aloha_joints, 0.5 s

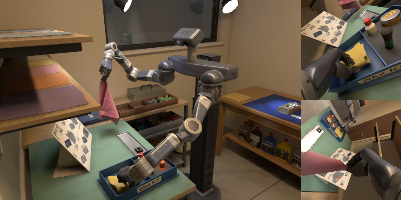R joints 65 90 -39 79 103 -98 -67, 499 -349 1218, 48 -10 -87, 20 98 0, 0, tips 16 41 125, 24 51 126, 7 49 126, -10 43 56, -22 42 51. L joints 22 72 -60 10 103 -85 -104, 629 239 839, 1 -15 -99, -12 98 -15, 0, tips 17 -40 123, 24 -56 126, 5 -53 125, -10 -43 56, -22 -42 51. Torso joints 571. Base. Camera 955 988 1576, -49 -80 -35, -85 53 -3
[0.389, 1.250, -1.050, 0.180, 1.796, -1.491, -1.810, 0.00, 0.017, -0.040, 0.123, 0.024, -0.056, 0.126, 0.005, -0.053, 0.125, -0.010, -0.043, 0.056, -0.022, -0.042, 0.051, 1.133, 1.572, -0.688, 1.375, 1.796, -1.719, -1.168, 0.00, 0.016, 0.041, 0.125, 0.024, 0.051, 0.126, 0.007, 0.049, 0.126, -0.010, 0.043, 0.056, -0.022, 0.042, 0.051, 0.571, 0.000, 0.000, 0.000]

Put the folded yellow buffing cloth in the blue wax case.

[0.396, 1.244, -1.050, 0.191, 1.794, -1.482, -1.807, 0.02, 0.015, -0.034, 0.123, 0.024, -0.061, 0.125, 0.006, -0.061, 0.125, -0.010, -0.039, 0.062, -0.021, -0.041, 0.055, 1.133, 1.573, -0.688, 1.375, 1.796, -1.719, -1.168, 0.00, 0.016, 0.057, 0.119, 0.022, 0.043, 0.123, 0.005, 0.040, 0.121, -0.010, 0.043, 0.056, -0.022, 0.042, 0.051, 0.571, 0.000, 0.000, 0.000]
